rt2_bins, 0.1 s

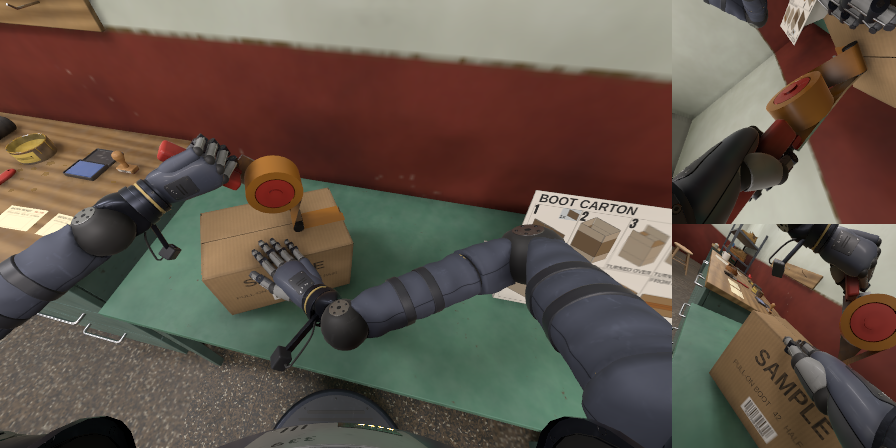R 378 111 912, 31 26 -92, 69 60 40, 30, tips 56 104 74, 27 144 97, 4 154 102, -18 144 99, -40 123 85. L 543 214 1156, 100 -7 0, 7 98 -20, 0, tips 38 -68 105, 21 -43 82, 6 -30 81, -7 -26 75, -18 -27 72. Base. Head 0 52. Camera 125 0 1462, 62 0 -79, 0 -100 0

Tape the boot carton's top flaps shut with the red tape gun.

0 128 128 127 128 128 128 176 128 128 128 128 128 127 128 128 128 128 129 127 128 128 128 124 140 128 127 128 128 255 128 128 128 128 128 128 128 128 128 128 128 128 128 128 128 128 128 128 128 128
